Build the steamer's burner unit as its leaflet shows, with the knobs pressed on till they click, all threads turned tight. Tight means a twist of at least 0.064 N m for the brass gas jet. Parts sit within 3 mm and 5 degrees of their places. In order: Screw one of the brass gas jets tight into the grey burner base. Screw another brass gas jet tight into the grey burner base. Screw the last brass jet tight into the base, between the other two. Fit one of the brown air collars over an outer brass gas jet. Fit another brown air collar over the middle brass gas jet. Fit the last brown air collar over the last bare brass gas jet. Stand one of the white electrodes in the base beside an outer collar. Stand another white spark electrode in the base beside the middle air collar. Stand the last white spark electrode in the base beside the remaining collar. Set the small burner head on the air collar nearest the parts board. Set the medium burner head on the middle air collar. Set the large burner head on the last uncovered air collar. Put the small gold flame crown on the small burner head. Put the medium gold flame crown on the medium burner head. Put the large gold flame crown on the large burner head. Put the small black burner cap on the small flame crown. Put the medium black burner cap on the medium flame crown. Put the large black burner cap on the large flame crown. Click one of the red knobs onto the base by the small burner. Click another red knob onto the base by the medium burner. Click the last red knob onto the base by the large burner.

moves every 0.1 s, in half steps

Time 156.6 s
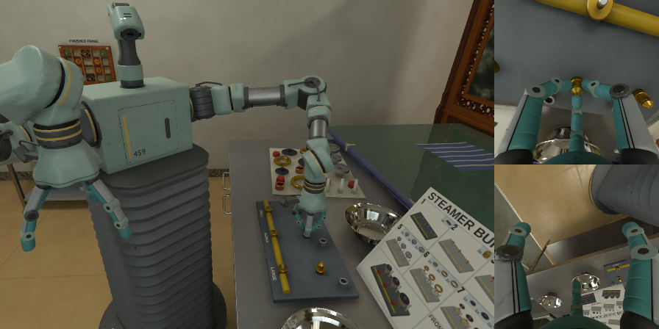C527 R432579352500600500572500569142t500418647i571541647m429541647e371545331 L552646432500600500426500567018t500518646i514492645m485492645e554553494

L498498501500404500500t500502500m498498501
L498498501500366500500i502499501
L499498503500346500500t500501501e502518504
L498498501500340500500t500501501i501499501
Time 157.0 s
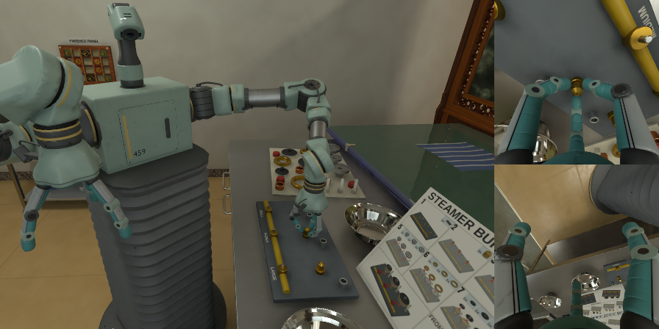C527 R432579352500600500572500569142t500418647i571541647m429541647e371545331 L552646432500600500401500517022t500519646i516491646m483490646e554555495

L499498503500338500500
L498498501500338500500
L499496503500338500500
L499498503500338500500
